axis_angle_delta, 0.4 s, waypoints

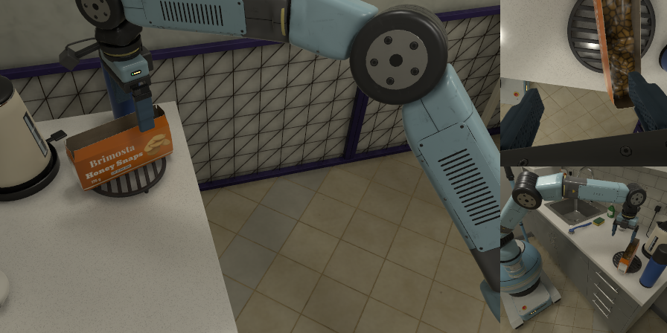R 744 531 204, 0 0 -100, 94 33 0, 94. Camera 11 516 761, 68 -20 -71, -27 -96 1

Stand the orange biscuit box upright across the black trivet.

done
